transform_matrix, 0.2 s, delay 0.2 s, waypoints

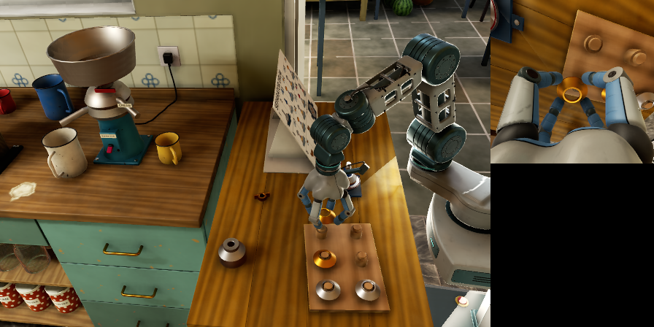R 463 112 936, 0 0 -100, 34 94 0, 54, tips 0 -37 157, 36 0 157, 0 36 157, -36 0 157. Base. Camera 442 922 1769, 21 -75 -63, -97 -22 -7
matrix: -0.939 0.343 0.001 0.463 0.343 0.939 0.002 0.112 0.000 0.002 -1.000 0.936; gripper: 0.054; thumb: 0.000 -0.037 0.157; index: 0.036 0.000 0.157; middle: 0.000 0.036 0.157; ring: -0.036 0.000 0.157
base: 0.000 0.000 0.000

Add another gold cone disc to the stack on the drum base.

matrix: -0.939 0.344 -0.002 0.439 0.344 0.939 0.000 0.018 0.002 -0.001 -1.000 0.970; gripper: 0.039; thumb: 0.000 -0.034 0.156; index: 0.030 0.000 0.155; middle: 0.000 0.031 0.155; ring: -0.029 0.000 0.156
base: 0.001 0.000 0.000
